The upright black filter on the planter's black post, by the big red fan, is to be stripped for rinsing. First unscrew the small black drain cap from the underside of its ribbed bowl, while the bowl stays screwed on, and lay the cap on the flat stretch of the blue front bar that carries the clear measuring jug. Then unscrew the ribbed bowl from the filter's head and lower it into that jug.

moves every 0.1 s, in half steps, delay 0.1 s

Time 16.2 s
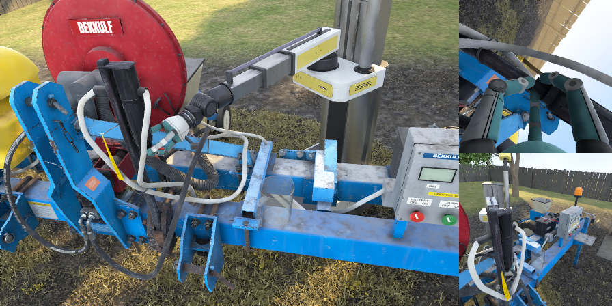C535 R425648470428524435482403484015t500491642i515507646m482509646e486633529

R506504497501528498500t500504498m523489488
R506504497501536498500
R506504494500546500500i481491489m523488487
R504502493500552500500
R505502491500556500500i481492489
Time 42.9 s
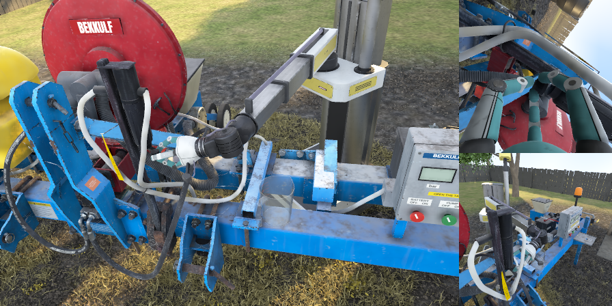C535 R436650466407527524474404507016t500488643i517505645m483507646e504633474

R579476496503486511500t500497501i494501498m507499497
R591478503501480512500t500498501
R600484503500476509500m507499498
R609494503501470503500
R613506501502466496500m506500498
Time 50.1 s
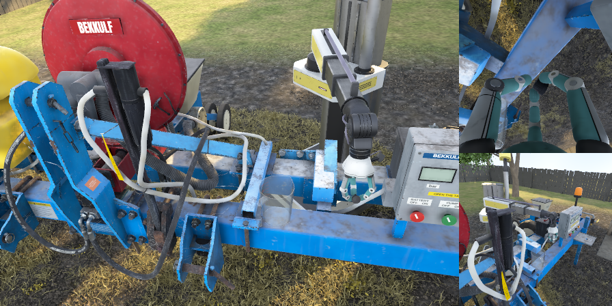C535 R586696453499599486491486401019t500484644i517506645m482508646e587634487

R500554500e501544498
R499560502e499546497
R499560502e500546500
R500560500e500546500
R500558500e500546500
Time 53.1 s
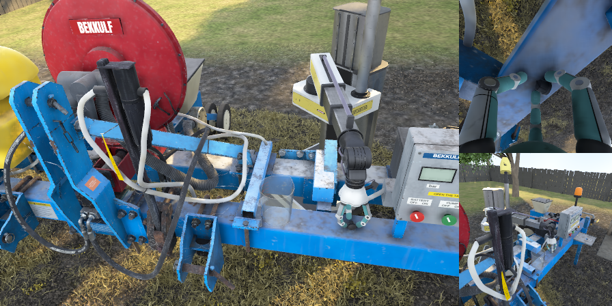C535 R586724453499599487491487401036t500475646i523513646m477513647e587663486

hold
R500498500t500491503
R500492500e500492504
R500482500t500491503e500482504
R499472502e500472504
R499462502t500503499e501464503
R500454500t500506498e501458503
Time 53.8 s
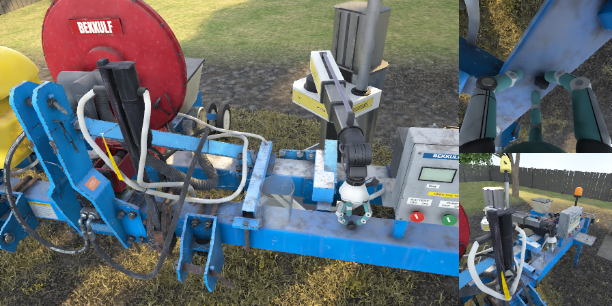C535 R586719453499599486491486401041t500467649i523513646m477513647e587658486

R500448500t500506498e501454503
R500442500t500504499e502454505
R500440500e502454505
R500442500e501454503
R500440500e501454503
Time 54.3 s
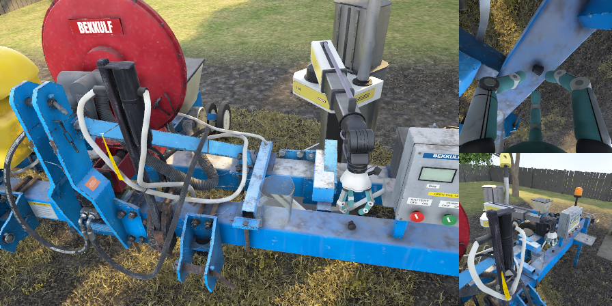C535 R586708453499599485491485401037t500473647i523513646m477513647e587648487

R500442500e501454503
R500442500e499454502
R500442500e500454500
R500442500e501454503
R500442500e501454503
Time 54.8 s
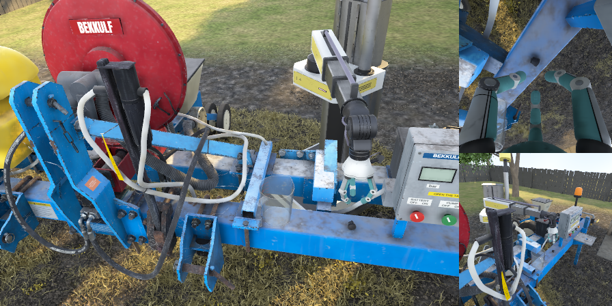C535 R586694453499599485491485401037t500474647i523513646m477513647e587633487

R500442500e501454503
R500442500e501454503
R500442500e499454502
R500440500e501454503
R500442500e501454503
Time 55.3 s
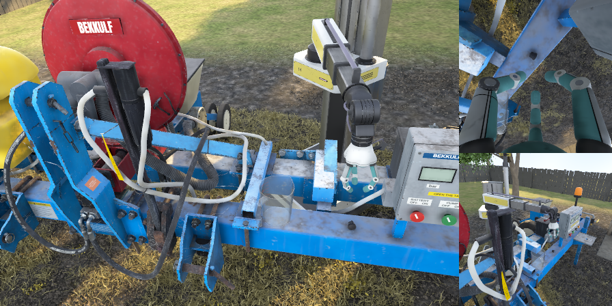C535 R586683453499599485491485401037t500474647i523513646m477513647e587623487

R500442500e499454502
R500442500e499454502
R499442502e501454503
R499442502e501454503
R500442500e501454503
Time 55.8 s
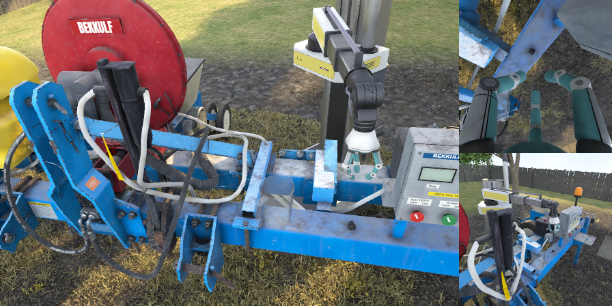C535 R586669453499599485491485401037t500474647i523513646m477513647e587608487

R500442500e500454500
R500444500e500454500
R500448500e500454500
R500456500e499456497
R500468500e501468498
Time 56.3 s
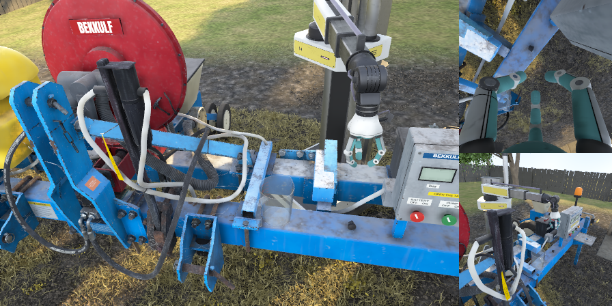C535 R586657453499599486491486401037t500474647i523513646m477513647e587596487

R500482500e500482500
hold
hold
hold
R471500503498494499500t500496500i503502500m497502500
R437498508494488499500t500493500i506504500m494503500
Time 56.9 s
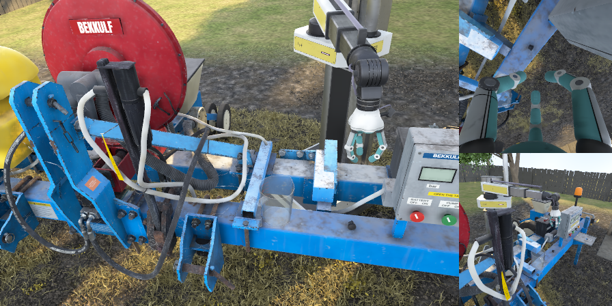C535 R586654453499599486491486401037t500474647i523513646m477513647e587593486

R406496511491482500500t500490500i509505500m491505500
R391496515489476499500t500489500i510506500m490506500
R382496519488472501500t500489500i510506500m489506500
R379494524487472502500t500489500i510506500m489506500
R381494528486474506500t500489500i511506500m489506500
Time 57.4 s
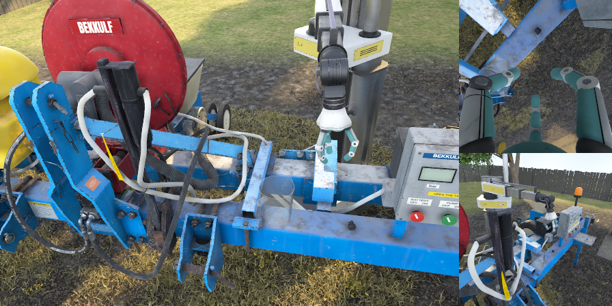C535 R562654456503598479509479403062t500460647i534520646m467520647e565593493

R381492528485474508500t500488500i511506500m489506500
R381490532484474509500t500489500i510505500m490505500
R379490536483472511500
R379488540484472514500
R380488543483472516500m499501500
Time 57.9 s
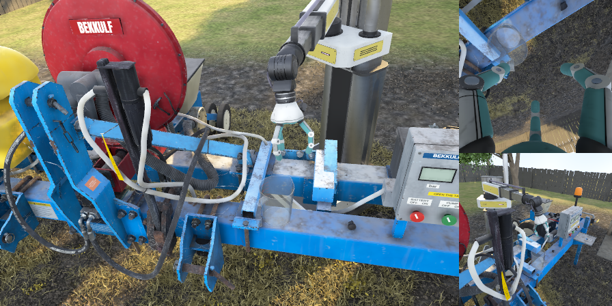C535 R528651464504594465536466413096t500444647i548528647m451528647e532594510

R381486546481474519500i501501500
R382484548482474522500
R383482551482474525500
R382480553483474527500
R383478554483476532500
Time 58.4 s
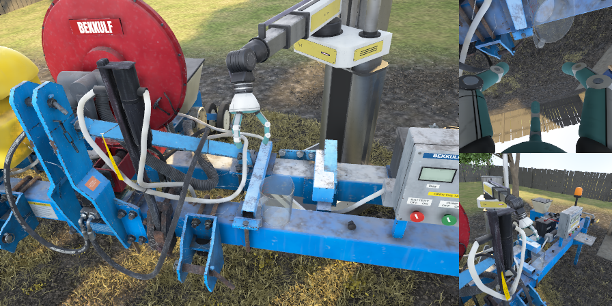C535 R499647475499588452560462429097t500443647i549528647m451528647e514594525

R387474556482478534500
R389472557483480536500
R388468558486482540500
R390464555486484544500
R390458550485488546500
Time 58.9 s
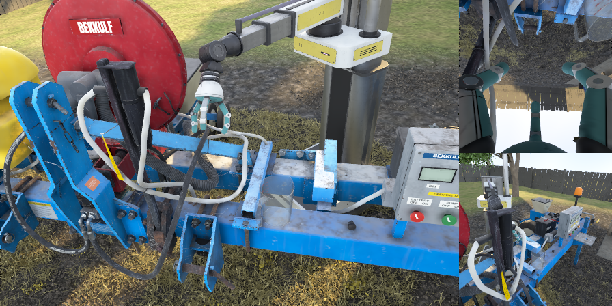C535 R466640490483575436584477450097t500443647i549528647m451528647e493593549

R393450541482496547500
R398444523479504543500
R415452480481508531500
R434466436484506517500
R451480418489502508500
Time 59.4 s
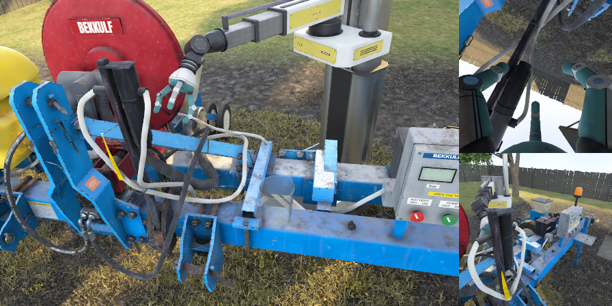C535 R441628495462556426588499453097t500443647i549528647m451528647e484593556

R461488423494500503500
R468494436
R473498445497500501500
R477498454
R480500465
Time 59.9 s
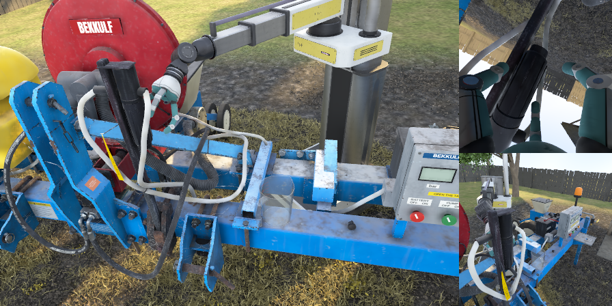C535 R430625475459550424588500453097t500443647i549528647m451528647e473594538

R486500475
R491500484
hold
hold
hold
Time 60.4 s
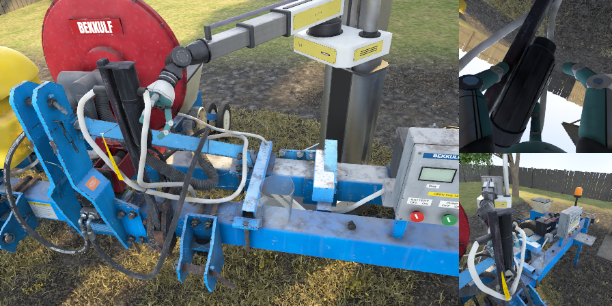C535 R427625470459550424588500453097t500443647i549528647m451528647e471594534

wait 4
Rt500504500i497498500m503499500
R498500499t500505500i495497500m504498500
R498500499500502500500
Ri495497500m504498500
Rt500502500i495498500m504497500
Ri496498500m504497500
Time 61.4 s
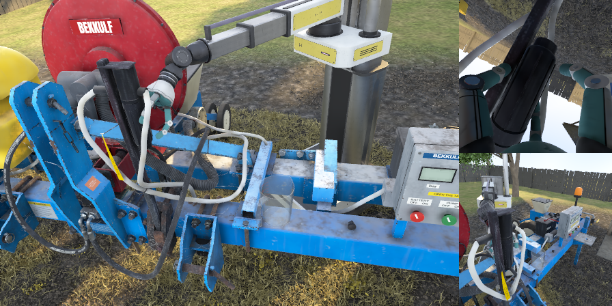C535 R427625470459550424588500452089t500447647i545526647m455526647e471594534

Rt500503500i496498500m504497500
Rt500505500i496497500m504498500
R501500498500502500500i496497500m504498500
Rt500505500i496497500m504498500
Rt500505500i496498500m505497500
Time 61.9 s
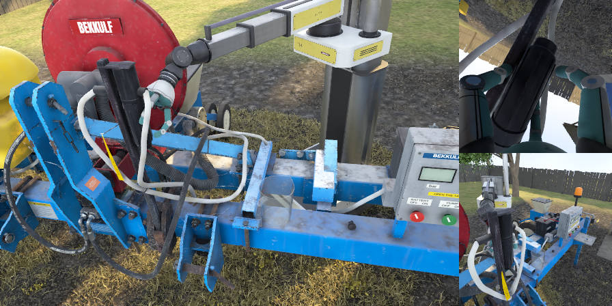C535 R427625470458550425587500451077t500450647i538522647m461523647e471594534

R501502498500502500500t500505500i496498500
Rt500505500i496498500m501500500
R501500498500504500500t500505500i496498500
R500500496500512500500t500505500i496498500
R501500494500522500500t500501500i496498500
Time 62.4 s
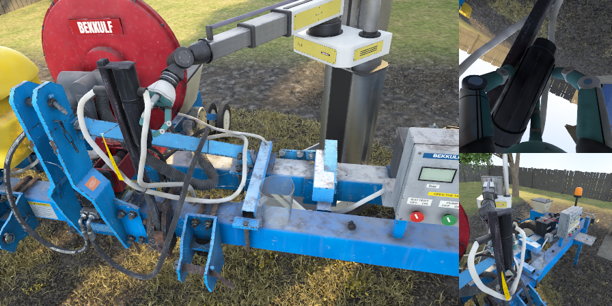C535 R427625470456550426586500449070t500453647i534519647m463522647e472594533

R504502493501532498500i496497500
R504502493501538498500t500510498i490494497m511493497
R503500490500542500500t500527493i471483487m531482488
R503498490500542500500t500543483i458475471m544474473
R505500491500544500500t500547480i459473468m541474472
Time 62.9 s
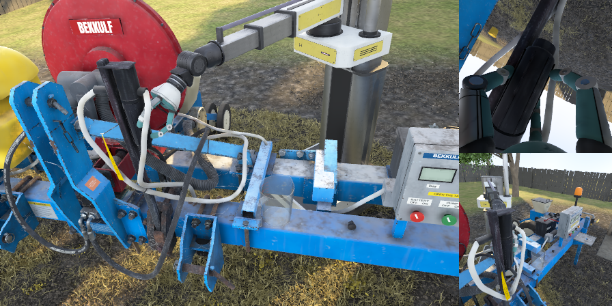C535 R427625468437551441568500427061t500453647i527518646m470519645e482594524

R506500494501546498500t500548479i470471474m531474477
R505500496500546500500t500549478i480469480m523473481
R505500496500546500500t500547480i481468481m520473482
R505500496498548499500i482467481m520472483
R503500495498548499500i483467482m519472483
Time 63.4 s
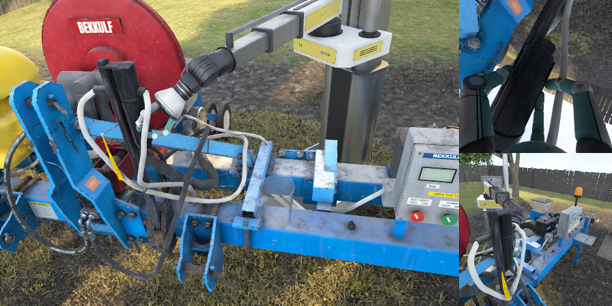C535 R426625467420551468537501407047t500452647i512519641m484518642e490594507

R503500495500548500500i484466482m519472483
R503500495500546500500i486466482m519472483
R505500496498540499500i487465481m518472483
R505500498498530499500i488464482m518472483
R507500499500518500500i489464482m517472484
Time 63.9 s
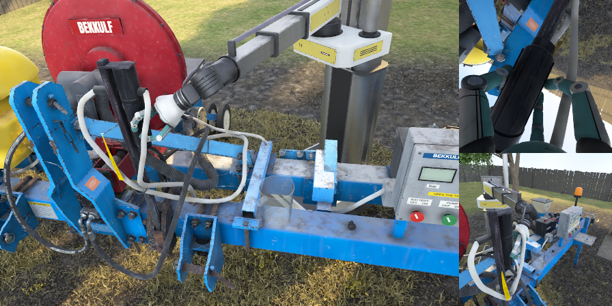C535 R425625466414551502497500400047t500452647i511519642m483517643e491594485

R507500499501508498500
Ri490462482m516470484
Rt500547480m515469483
Rt500537488i487472486m514476488
Rt500513498i495493497m505493497
Rt500499500i500501500m500501500
R509500500503502499500i501500500m499500500
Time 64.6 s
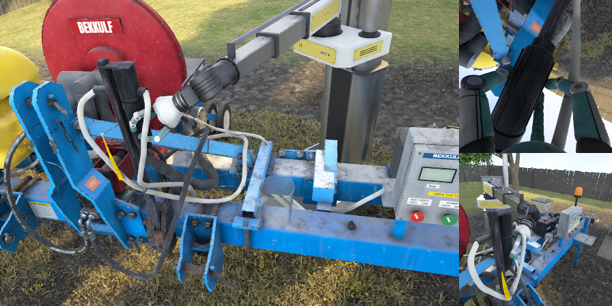C535 R425625466414551505493499400049t500452647i511520642m482520644e491594485

Rt500499500i502500500
R505500498503498499500t500499500i502500500m500498499
R505500498503496499500t500497500i504501500m498499499
R506500501503484499500t500493500i511502502m491501500
R507498504503468499500t500491500i520504503m481506501
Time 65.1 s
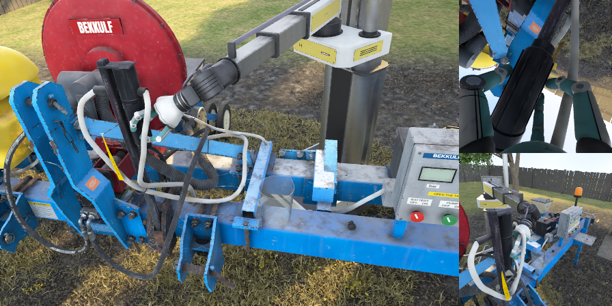C535 R425625466414551501498499400056t500448647i516521643m478521644e491594487

R509498509502452501500t500490500i526506504m472510501
R505498512500442500500t500489500i526507503m471510501
R501500514500438500500t500493500i519506501m482506500
R499498515500438500500t500497500i511503500m495501501
R499500515499444502500t500501500m502498501
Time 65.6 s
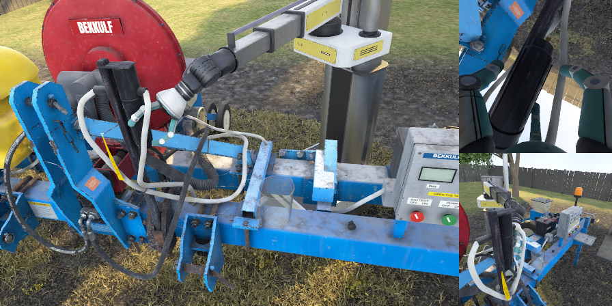C535 R427625468424552460547500412104t500435647i547528647m447531646e489593512

R499498511499448502500t500502500m504498501
R499498506500452500500t500503500
R498498508500454500500t500503500
R498498508500454500500t500503500
R498500508499456502500t500503500
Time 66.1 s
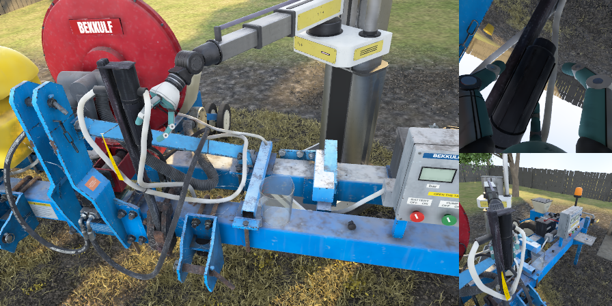C535 R427625469445551434577500436101t500438647i549528646m451529647e479593527

R497500505499466502500t500503500
R499500502500482500500t500503500
Rt500503500
R500500500500498500500
hold
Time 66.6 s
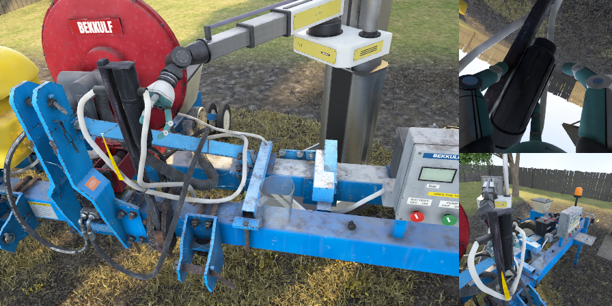C535 R427625470459551424588500453098t500442647i549528646m451529647e471594534

hold
Rt500502500i497498500m502499500
R500498500500502500500t500505500i494497500m505497500
Rt500508500i492495500m508495500
R501500498t500510500i490494500m510494500
R501500498500502500500t500509500i490494500m510494500
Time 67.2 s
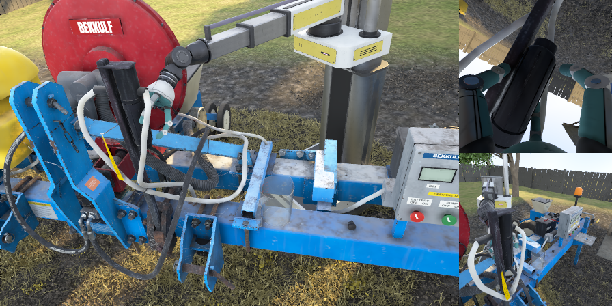C535 R427625470459551424588500452086t500448647i543525646m456525647e471594534

Rt500510500i490494500m510494500
R502500496500502500500t500511500i496497500m505497500
R502500496501506498500t500512500i496497500m499500500
R501502494501516498500t500502499i498499499m504497499
R503502490500528500500t500505498i491495497m512492497
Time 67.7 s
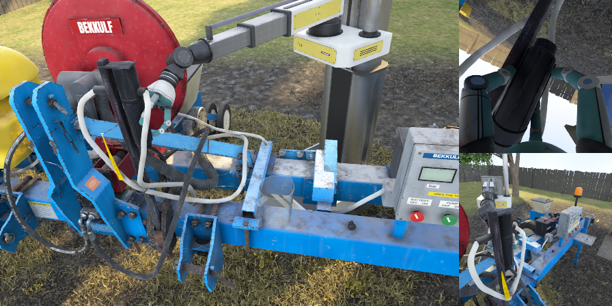C535 R427625470455551427585500448068t500457647i533519647m462523647e473593532

R506502489500538500500t500510497i484491495m520488494
R506502489500544500500t500515497i484490495
R506500489501548498500t500518496i484490495m516490495
R504500488500548500500i487489496m514490496
R504500488498552499500t500517497i488488496
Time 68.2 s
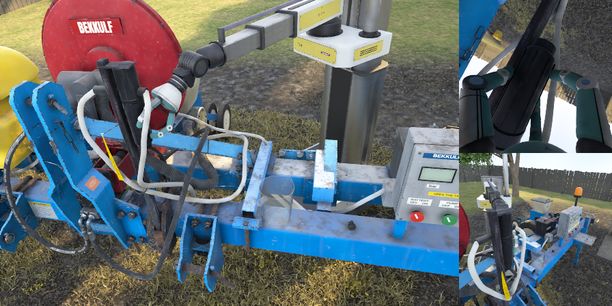C535 R427625468432552448561500421061t500454646i528518645m468519646e486593518

R502502488498558499500i490487496
R500502487500564500500
R499500486500564500500
R498500487498560499500i492486496m514489496
R497500489498552499500
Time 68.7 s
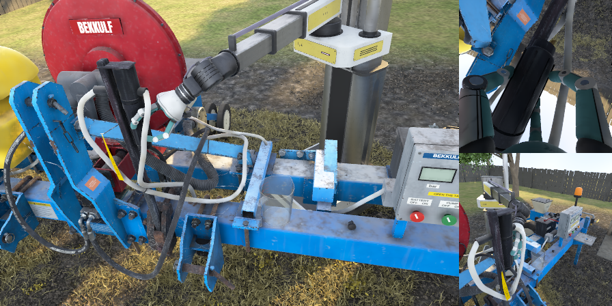C535 R426625467415551489514501401061t500454647i527518645m468519646e492594492

R499500493498536499500i493485496
R500500496498518499500
Ri493484495m512489495
hold
R504502497
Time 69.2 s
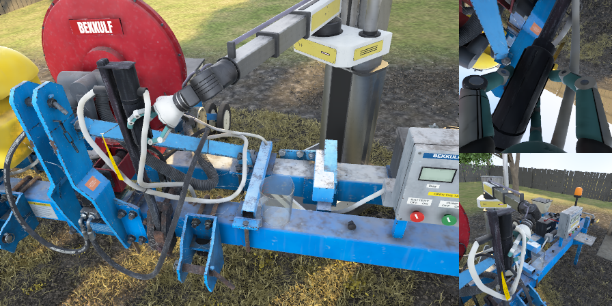C535 R425625466414551506493499400061t500453647i527518645m469519647e491593484

Rt500510499i495493498m506494498
Rt500501500i500499500m501499500
Rt500499500i501500500m499500500
R504502497502500501500i501500500
Rt500499500i502501500m500500499
R504500497502498501500t500499500i502501500m500500499
R503498499502490501500t500495500i504503500m497502500
R504498500502476501500t500491500i511506501m490505500
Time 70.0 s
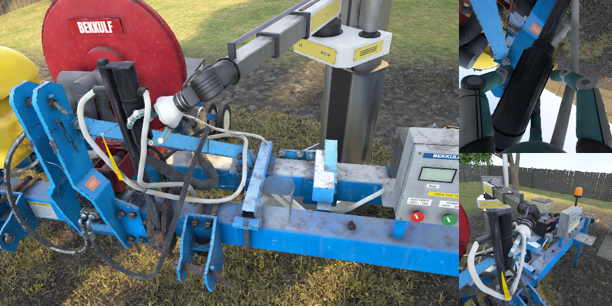C535 R425625466414551505494499400066t500451647i529519646m466520646e491594485

R506498506500462500500t500489500i516508501m484509500
R506500510500448500500t500490500i517508501m481510499
R504500514500440500500t500495500m489506499
R502498513500438500500t500499500m497501500
R500498513500440500500t500502500
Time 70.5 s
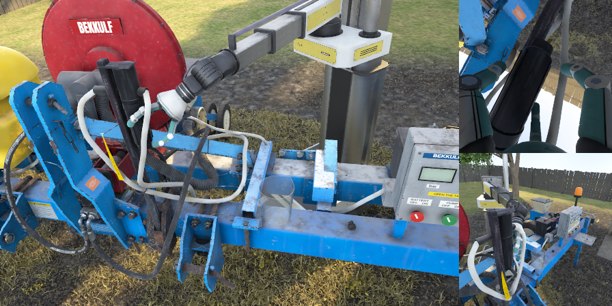C535 R427625467422551465541500409102t500439647i548528647m448530646e490594509

R500498513500444500500t500503500m503498501
R499498511500448500500t500503500m502499500
R497498510500450500500t500503500
R495498509500452500500
R496498507500454500500
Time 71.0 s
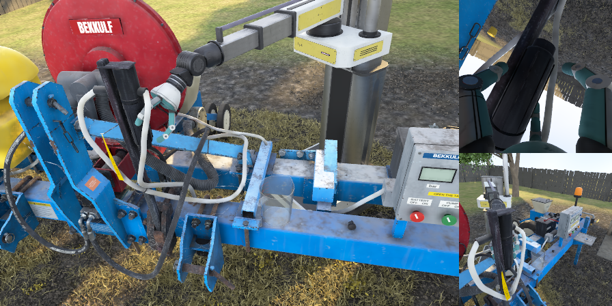C535 R427625469443551436575500433097t500442647i549528647m451528647e481594525

R499498506500460500500
R501498503499474502500
hold
hold
R500500500
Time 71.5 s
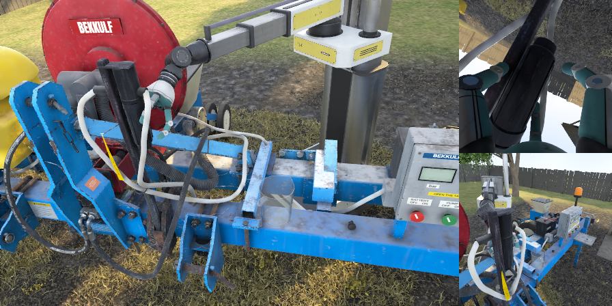C535 R427625470459551424588500453097t500443647i549528647m451528646e471594534

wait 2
Rt500502500i498498500m503498500
Rt500505500i495497500m506497500
R500500500500502500500t500509500i492495500m509495500
Rt500510500i490494500m510494500
Rt500509500i490494500m510494500
R499500497500502500500t500509500i490494500m510494500
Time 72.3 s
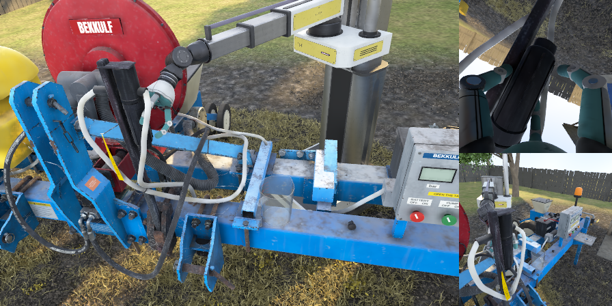C535 R427625470458551425588500452079t500450647i540523647m460523646e471594534

Rt500511500i495498500m504498500
R502500496501506498500t500512500i495497500m499500500
R502502492501516498500t500503499i496498499m504497499
R506502489500528500500t500506498i489494497m513491497
R507502488500538500500t500512497i483490494m520487494
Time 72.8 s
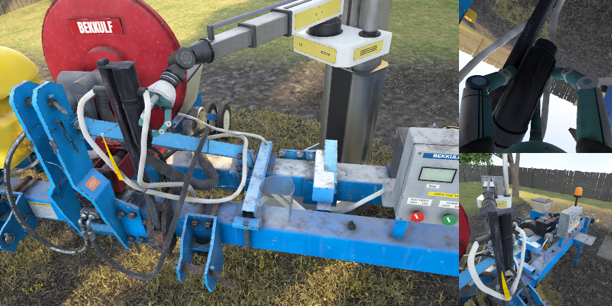C535 R427625470452552429583500444068t500455647i533520647m464522647e473593532

R504502488500544500500t500516496i483490494
R502500488501548498500i485490495m514490495
R504502488501550498500t500516497i492490497
R502502488498552499500i493489497m510490496
R502502488498558499500i494489497
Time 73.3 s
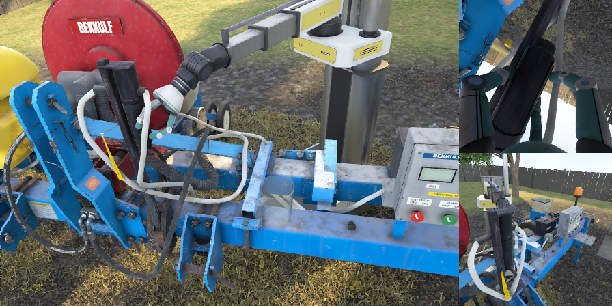C535 R427625468428552454554501416060t500453646i526519645m471519645e486593518

R500502487498562499500
R499502486501566498500i496488497m510489496
R498502487498562499500
R497500489498552499500i497487497m509488496
R499500493498536499500
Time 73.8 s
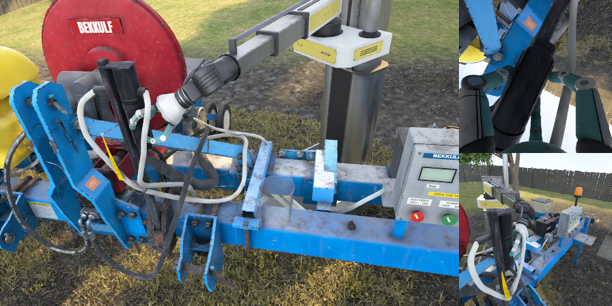C535 R426625467414551497504500400060t500453646i526518645m470519645e492594492

R500502496498518499500i497486497
R504502497
R504502497m508488497
Ri498486498m507488497
Rt500509499i497494499m504494499
Rt500501500i500499500m500499500
Rt500499500i501500500m500500499
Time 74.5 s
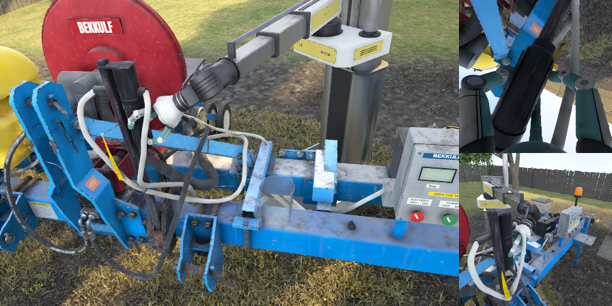C535 R425625466414551506493499400060t500453647i526518645m470519646e491593484

Ri501500500m500500499
R504500497502498501500t500499500i502501500m500500499
Rt500499500m499500500
R503500499502492501500t500496500i505502500m497501500
R504498500502478501500t500492500i512505501m489505501
R506498506502462501500t500490500i517508501m482509500
